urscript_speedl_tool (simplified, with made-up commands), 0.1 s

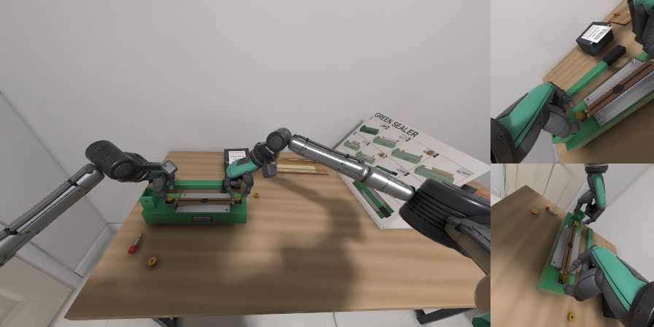R -11 390 365, 1 100 -1, -99 2 16, 16, tips 15 25 125, 15 68 125, 6 43 74, -10 40 66, -21 39 60. L -232 385 359, -1 100 0, -7 -1 -100, 16, tips 15 -26 124, 15 -69 125, 6 -44 74, -10 -40 66, -21 -39 60. Base. Head -12 29. Camera 496, 2 60 80, 100 -3 0

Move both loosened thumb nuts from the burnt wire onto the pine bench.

right: speedl(in_tool([0.003, -0.003, 0.001, 0.05, -0.01, 1.94]), a=5)
right: rq_move(215)
right: set_thumb([0.000, 0.000, 0.000])
right: set_index([0.000, 0.000, 0.000])
right: set_middle([0.000, 0.000, 0.000])
right: set_ring([0.000, 0.000, 0.000])
right: set_little([0.000, 0.000, 0.000])
left: speedl(in_tool([0.000, -0.001, 0.005, -0.06, 0.01, 0.14]), a=5)
left: rq_move(215)
left: set_thumb([0.000, 0.000, 0.000])
left: set_index([0.000, 0.000, 0.000])
left: set_middle([0.000, 0.000, 0.000])
left: set_ring([0.000, 0.000, 0.000])
left: set_little([0.000, 0.000, 0.000])
set_base([0.000, 0.000, 0.00])
set_head([0.00, 0.00])
